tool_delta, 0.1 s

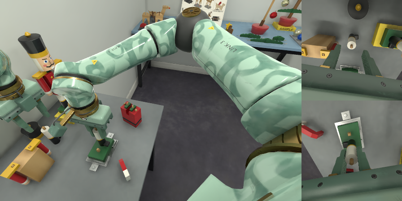R -168 407 245, 0 100 -2, -97 0 24, 24. L -355 368 266, -1 100 -1, 35 1 94, 51. Base. Camera 499, 0 72 69, 100 0 0

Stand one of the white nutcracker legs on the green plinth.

R500499501500500500523 L499501512 B500500500
